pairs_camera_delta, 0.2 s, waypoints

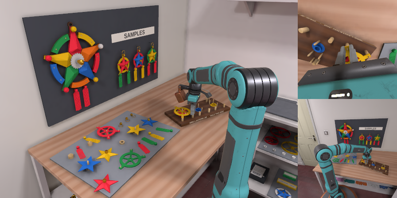R 255 77 1325, 1 90 44, -41 41 -82, 13. Camera 708, -1 -90 -44

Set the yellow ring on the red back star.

position x=+0 y=+0 z=+0 grip=+13
